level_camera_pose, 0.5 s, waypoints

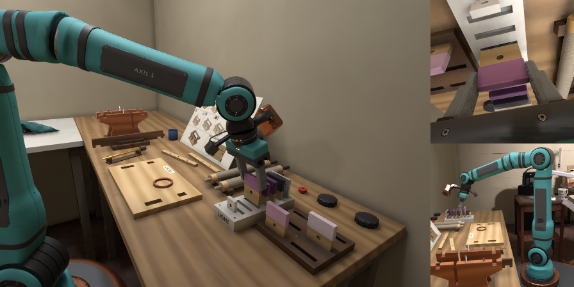R 104 288 590, 26 95 16, -54 0 84, 61. Camera 386, 1 31 95, 100 -2 0
R526572398526595516446500584061

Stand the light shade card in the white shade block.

R526575397526595516446500584052
